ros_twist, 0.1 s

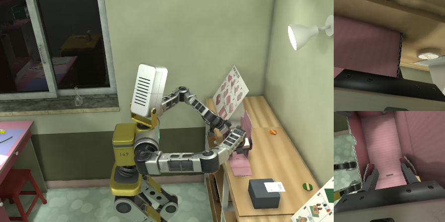R 541 14 41, 13 42 -90, 99 -1 14, 62. L 562 187 41, 74 -1 -67, 1 100 0, 9. Base. Camera 169 -1349 1121, -1 87 -50, 100 -2 -4

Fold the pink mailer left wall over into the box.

right_twist: {linear: {x: 0.003, y: 0.045, z: 0.016}, angular: {x: -0.05, y: 0.01, z: 0.00}}
right_gripper: {position: 0.022}
left_twist: {linear: {x: 0.000, y: 0.000, z: 0.000}, angular: {x: 0.00, y: 0.00, z: 0.00}}
left_gripper: {position: 0.000}
cmd_vel: {linear: {x: 0.000, y: 0.000}, angular: {z: 0.00}}
